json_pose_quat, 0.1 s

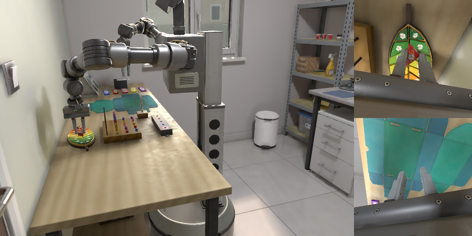R 365 -409 214, 0 0 -100, 83 56 0, 29. L 561 239 70, 0 0 -100, 99 12 0, 23. Base. Camera 261 1428 515, -12 -94 -33, -99 14 -3
{"right": {"position": [0.365, -0.409, 0.214], "rotation": [0.002, 0.472, 0.882, 0.001], "gripper": 0.029}, "left": {"position": [0.561, 0.239, 0.070], "rotation": [0.002, -0.664, -0.748, -0.002], "gripper": 0.023}, "base": [0.000, 0.000, 0.000]}

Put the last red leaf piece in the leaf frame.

{"left": {"position": [0.581, 0.177, 0.070], "rotation": [0.000, -0.638, -0.770, -0.001], "gripper": 0.015}}
